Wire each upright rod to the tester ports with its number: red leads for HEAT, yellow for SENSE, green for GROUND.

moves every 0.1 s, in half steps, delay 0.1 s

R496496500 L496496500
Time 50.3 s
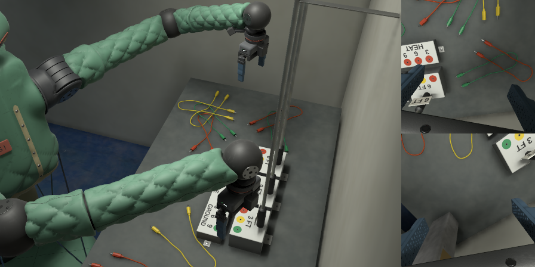C543 R529739428500600500564500576110e406699394 L552740587500600500564500576110e476739672

R489496505
R476498511 L497496499
R455496522
R432496534
R415496545
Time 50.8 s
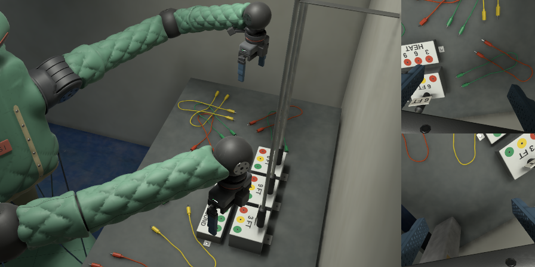C543 R520740433500600500564501576110e401698389 L552740587500600500565500576110e476739672

R406496551
R405496552
R402498551e466492472
R400498552e469490477
R401496554e470494479
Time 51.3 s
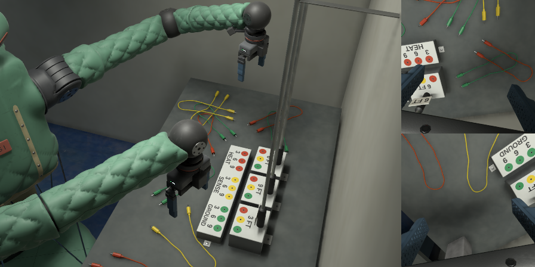C543 R494740447500600499564500576110e387695378 L552740587500600500564500576110e476739672

R406496551e478498484
R410496548e479496485
R428496539e487496491
R450496525
R474498515
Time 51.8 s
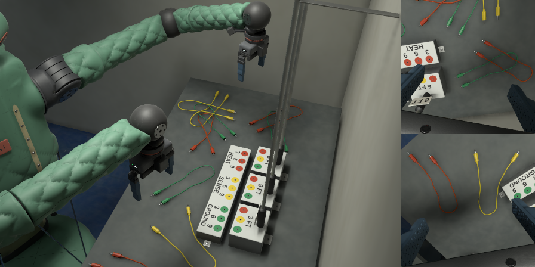C543 R474739458500600499564500576110e380692373 L551740587500600500564500576110e476739672

hold
R496498500
hold
hold
hold
hold
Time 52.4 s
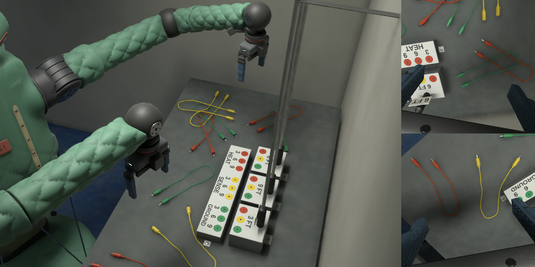C543 R473739459500600500564500576110e380692373 L552740587500600500565500576110e476739672

R496494500
hold
hold
hold
B500499503
B498496514
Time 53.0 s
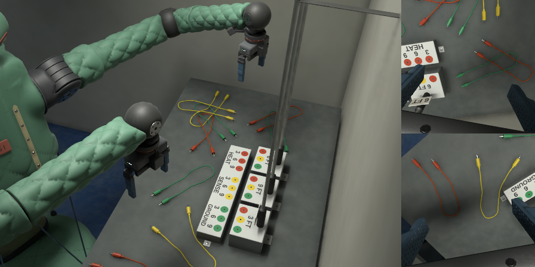C543 R472739459500600500564500577110e380692373 L552740587500600500564500576110e475739672

R496496500 B497492530
B496487545
B494484555
B493482564
B494480568
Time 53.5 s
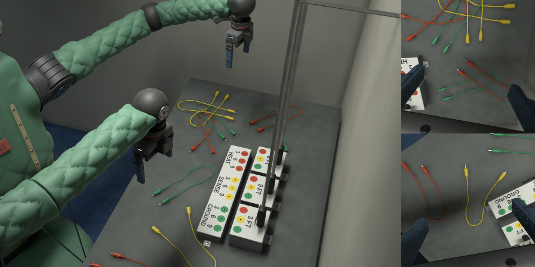C543 R477739478500600500552500585110e401692380 L535740616500600500552500585110e442739691

B494481566
B494483559
B495486549
B496491535
B498495520
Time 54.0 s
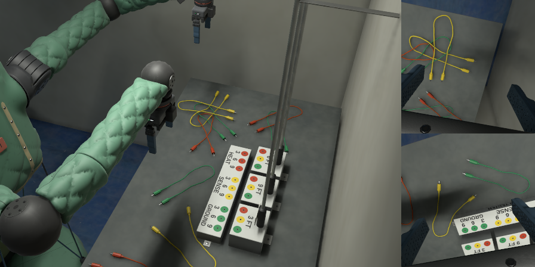C543 R478739505500600500532500595110e424692392 L506740653500600500532500595110e402739705

hold
hold
hold
hold
R494496499500500500460
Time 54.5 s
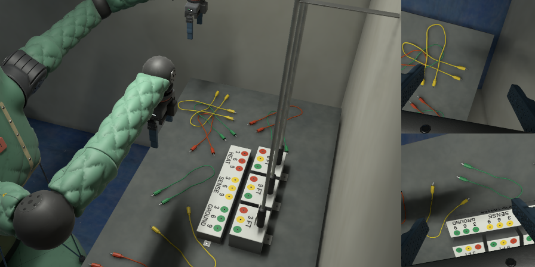C543 R479739507500600500530500595110e425692393 L503740656500600500530500595110e400739706

R496500498500504500460
R498504494501510502460
R498510489501520502500
R497516485502528503500
R495518482502534503460
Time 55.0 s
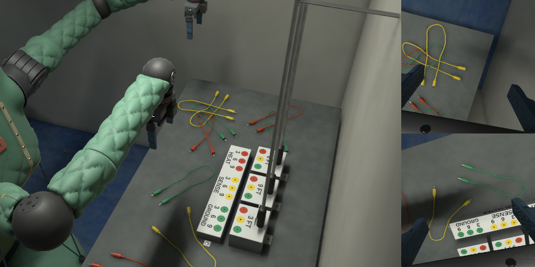C543 R478741506498600500541501591095e425693391 L503740656500600500530500595110e400739706

R497520481502536503460
R495520482503538505460
R496520483503538505500e497508492
R496518483502532503500
R496514486500528504500
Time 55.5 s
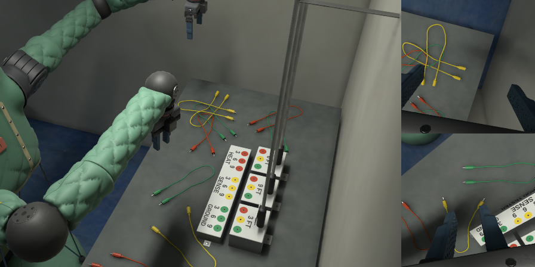C543 R478748501495600504570501572030e422695386 L502740656500600500530500595110e400739706

R496510491502520503500
R497506492501514502500
R497502495
hold
hold
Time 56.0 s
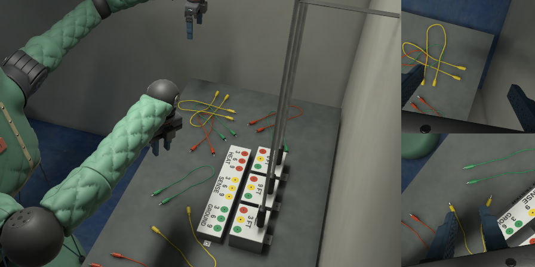C543 R478750499493600505579502562030e421695385 L502740656500600500530500595110e400739706

hold
hold
R497500495500506500500
R497504492501512502500
R498508489500516504500
R497512488500524504500
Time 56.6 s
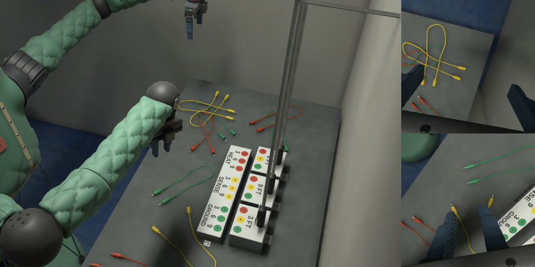C543 R478752498491599506584504553030e421696384 L502740656500600500530500595110e400739706

R496516483500532504500
R497518481502536506500e497508492
R496520479500538507500e496502493
R495516477498538508500
R495514474500538507500
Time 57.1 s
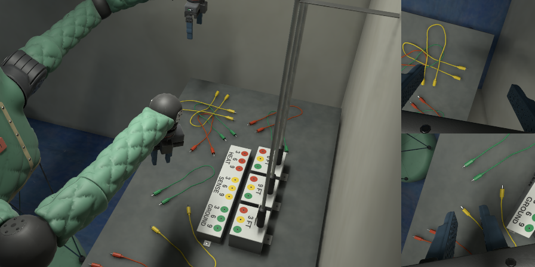C543 R477757493488599509596509525030e418696380 L502740656500600500530500595110e400739706

R497514473500536507500
R497516473498538508500
R495514474498538508500
R495514474498538508500
R495514474498538508500e496504493
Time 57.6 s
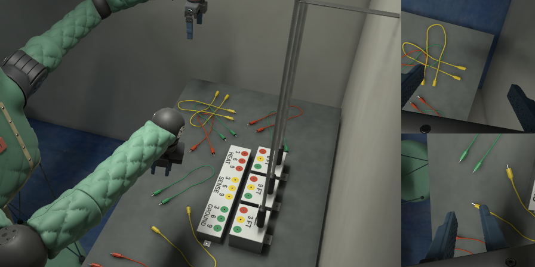C543 R477762486484598513598517489030e414698375 L502740656500600500530500595110e400739706

R497514476497536509500e497502495
R497514473497536509500e496504493
R497514473498536511500e496506493
R495514474498538511500
R495514474497538509500
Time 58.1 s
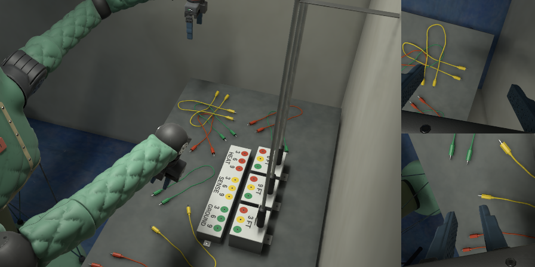C543 R477766480480597516586526455030e410698371 L502740656500600500530500595110e400739706

R495514474497536509500
R495516474495536510500
R497516476495536510500
R497514473496536512500e498502497
R497514473496536512500
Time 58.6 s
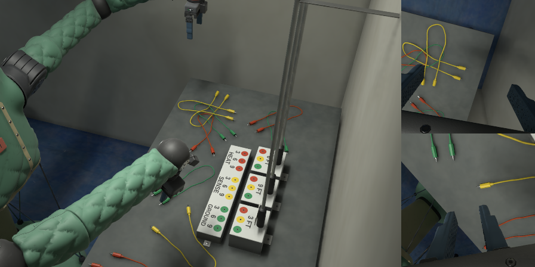C543 R476771473476595520562531428030e407698367 L503740656500600500530500595110e400739706

R497516476493536512500
R495518482493536512500
R497518488494536513500
R497520492494536513500
R498522497493536512500
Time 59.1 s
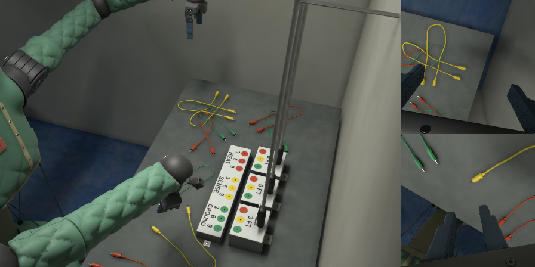C543 R476777469472593523530531410030e405698366 L502740656500600500530500595110e400739706

R496522498493536514500e513500513
R497520499493534514500e514496515
R499522498491534513500
R499522498491534513500
R496524498493536514500
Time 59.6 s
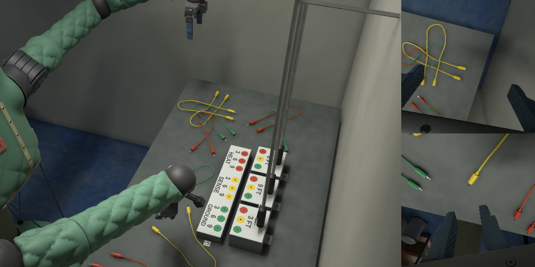C543 R476784468468591526494526404030e407698368 L502740656500600500530500595110e400739706

R497520499493534514500
R497522499493534514500
R497522499491534515500
R499520498491534515500
R499522498490534514500e518502517
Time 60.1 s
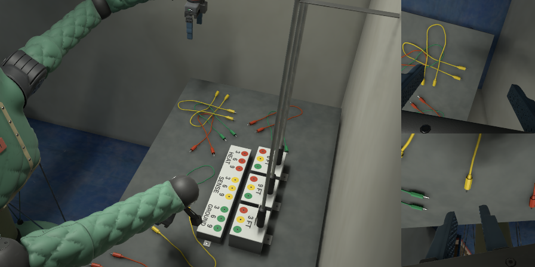C543 R476791468465589530459514410030e409698369 L502740656500600500530500595110e400739706

R497522499490532514500e519500519
R497520499493530514500e518502517
R497518499491526513500e517506515
R496512498494520509500e515508512
R499506498496512505500
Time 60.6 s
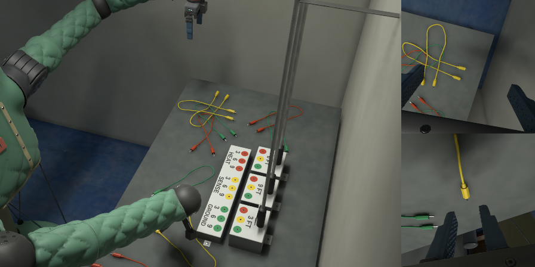C543 R476796469462587533436501423030e411697372 L503740656500600500530500595110e400739706

hold
hold
R497496499500500500500
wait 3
R497498499
R498500501
hold
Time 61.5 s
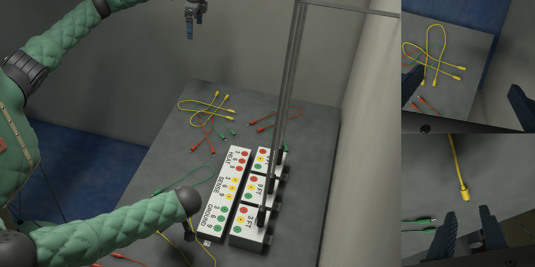C543 R476797469462587533434500424030e411697372 L502740656500600500530500595110e400739706

hold
hold
R496502500504500502500
R494510502507500507500
R490522506510500512500
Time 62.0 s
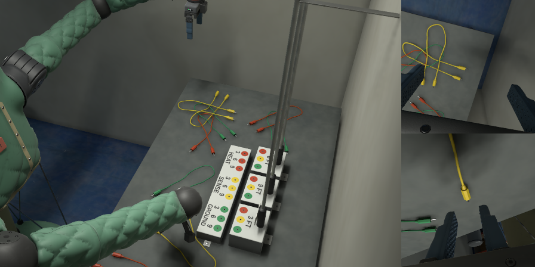C543 R476799469459584536434500424030e412700372 L502740656500600500530500595110e400739706

R488532510515500516500
R486538511516500518500
R488538510515502516500
R488530508513500513500
R491524504508500509500
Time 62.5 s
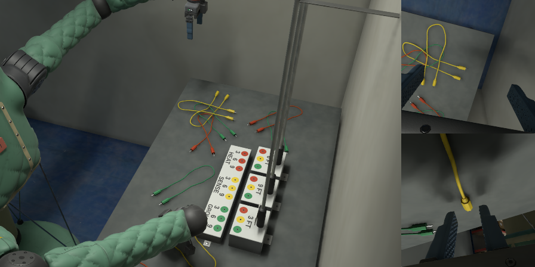C543 R473808472448572545434500425030e415714370 L503740656500600500530500595110e400739706

R494514502
R497506499
R497502499
hold
R497498499500500500470
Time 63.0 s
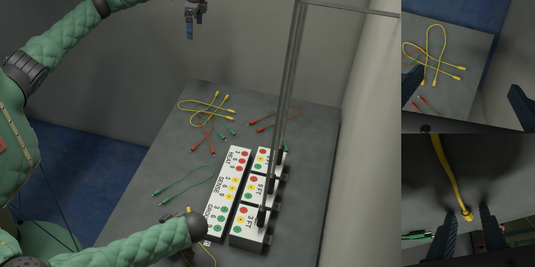C543 R472811472447571546434500425030e416717371 L502740656500600500530500595110e400739706

hold
hold
hold
hold
hold
hold
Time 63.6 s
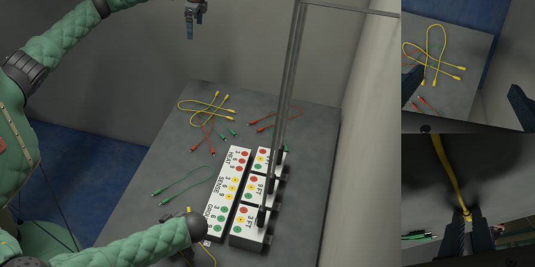C543 R472811472447571546434500425011e416717371 L502740656500600500530500595110e400739706

hold
R499488498
R499476498502500499500
R497460499500498493500
R498446501500498486500e489464498
R504436502501496476500
R510434505501494468500
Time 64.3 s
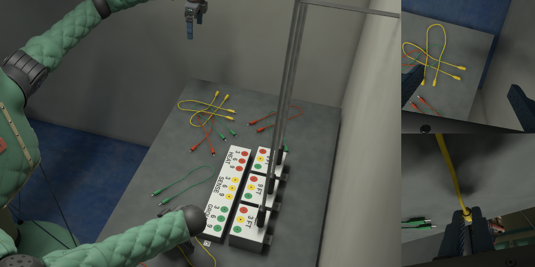C543 R473802473452574546435505424011e412709368 L503740656500600500530500595110e400739706

R521434510499494465500
R527440516498494463500
R535442521497492462500
R537444521497492462500
R537444524495492463500
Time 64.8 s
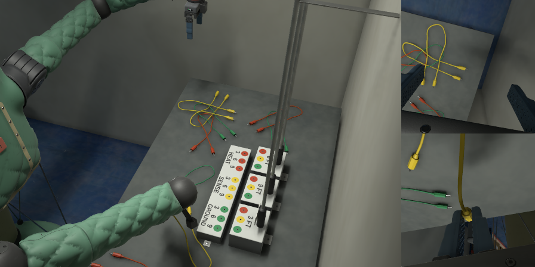C543 R481784477479589542447526419011e407696369 L503740656500600500530500595110e400739706

R537444524492490462500e505450530
R542450525492490462500e512452537
R545462526491490463500
R549476528489490464500
R554486532489490464500
